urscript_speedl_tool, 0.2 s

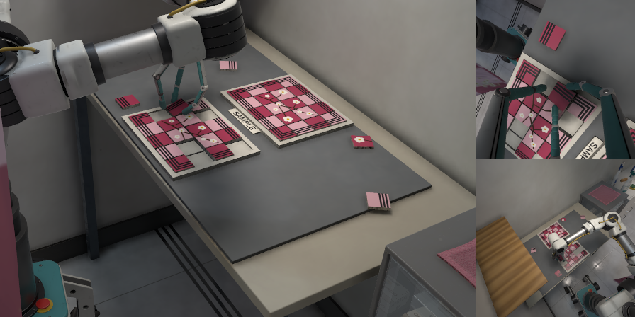R -108 882 1450, -21 97 -13, 83 24 51, 50, tips 0 -28 199, 29 16 199, -28 15 199. Base. Camera 922, 3 58 81, 100 -6 0

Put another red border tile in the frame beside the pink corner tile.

speedl(in_tool([0.007, 0.000, -0.016, 0.00, 0.00, 0.00]), a=5)
rq_move(140)
set_thumb([0.000, -0.085, 0.001])
set_index([0.081, 0.047, 0.001])
set_middle([-0.081, 0.047, 0.001])
set_base([0.000, 0.000, 0.00])
